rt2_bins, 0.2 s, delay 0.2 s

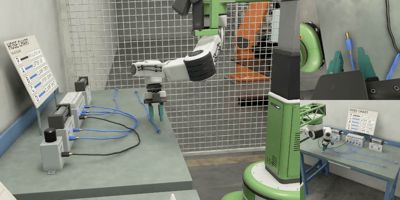R 603 93 54, -1 26 -97, 100 5 0, 32. Base. Camera 778 1366 503, -11 -96 -27, -99 13 -4

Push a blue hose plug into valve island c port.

0 128 131 118 128 128 128 169 128 128 128
